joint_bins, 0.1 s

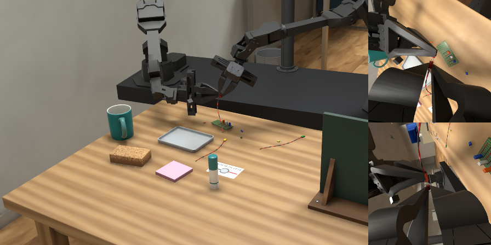R joints 32 38 92 98 79 135, 390 -34 108, -30 95 -2, 6 0 -100, 4. L joints 50 32 66 12 56 60, 415 -13 119, 16 -46 -88, -19 85 -48, 6. Camera 1861 679 791, -78 -45 -43, -47 88 -7

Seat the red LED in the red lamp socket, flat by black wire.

128 128 128 128 128 128 0 128 128 128 128 129 128 0
